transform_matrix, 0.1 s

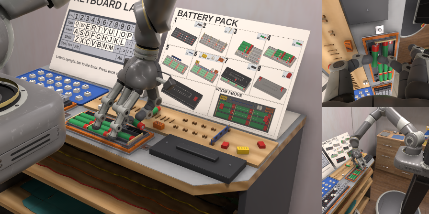R 542 73 47, -14 11 -98, -97 18 16, 10, tips 0 -19 158, 30 97 175, 0 15 160, -30 97 175. Base. Camera -289 -550 589, 76 49 -43, 55 -83 2
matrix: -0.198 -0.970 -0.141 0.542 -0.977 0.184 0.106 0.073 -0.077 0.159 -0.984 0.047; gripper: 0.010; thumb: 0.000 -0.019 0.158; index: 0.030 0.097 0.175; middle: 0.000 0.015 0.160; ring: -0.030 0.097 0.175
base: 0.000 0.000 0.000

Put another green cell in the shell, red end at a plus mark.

matrix: -0.034 -0.988 -0.150 0.528 -0.996 0.021 0.087 0.075 -0.083 0.152 -0.985 0.048; gripper: 0.000; thumb: 0.000 -0.015 0.156; middle: 0.000 0.009 0.157
